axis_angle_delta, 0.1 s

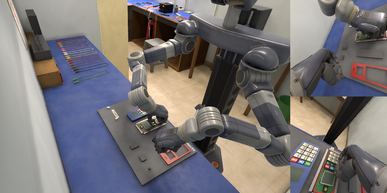R 406 15 35, 1 -4 -100, -99 14 -1, 7, tips 17 31 106, 18 63 108, 6 43 73, -10 40 65, -22 39 58. L 505 204 104, 0 0 -100, -65 76 0, 7, tips 18 -31 106, 18 -63 107, 7 -43 74, -10 -40 66, -22 -39 60. Base. Camera 805 496 673, -44 -66 -61, -85 53 4

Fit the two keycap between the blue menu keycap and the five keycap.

right position: 1.6 -1.5 0.2; rotation: 0.02 0.02 -1.00 17.0; gripper: 0.8; thumb: 0.0 0.0 0.0; index: -0.1 0.0 0.0; middle: 0.0 0.0 0.1; ring: 0.0 0.0 0.1; little: 0.0 0.0 0.0
left position: 0.0 0.0 0.0; rotation: 0.99 0.11 -0.03 0.1; thumb: 0.0 0.0 0.1; index: 0.0 0.0 0.0; middle: 0.0 0.0 0.0; ring: 0.0 0.0 0.0; little: 0.0 0.0 -0.1
